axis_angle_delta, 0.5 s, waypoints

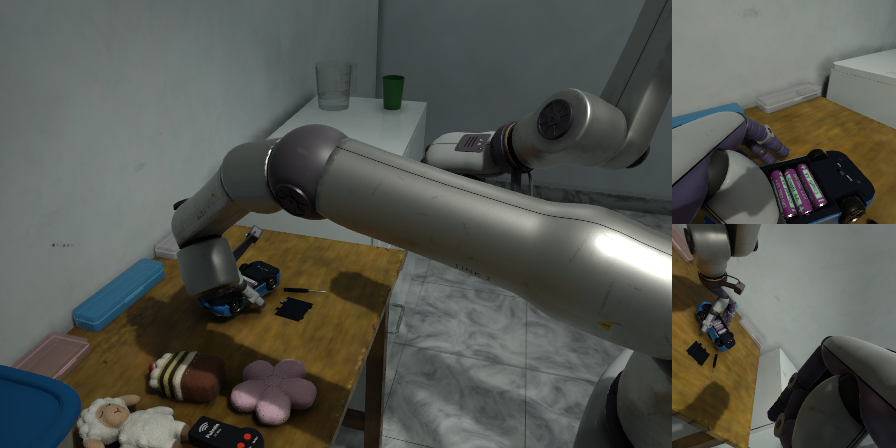R 422 102 254, 40 -30 -86, 87 40 27, 0, tips 23 48 88, 22 52 137, 5 36 99, -11 30 88. L 702 319 33, 18 -56 -81, -97 -25 -3, 96, tips 17 7 137, 27 -105 138, 6 -106 138, -17 -106 134. Camera -81 667 612, 71 -52 -47, -59 -81 0

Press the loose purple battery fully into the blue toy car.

right position: 0.0 0.0 0.0; thumb: 0.0 0.0 0.0; index: 0.0 0.0 0.0; middle: 0.0 0.0 0.0; ring: 0.0 0.0 0.0
left position: -0.1 -0.1 2.2; gripper: 9.6; thumb: 0.0 -0.2 0.0; index: 0.0 -0.1 0.0; middle: 0.0 -0.2 0.0; ring: -0.1 -0.2 0.0
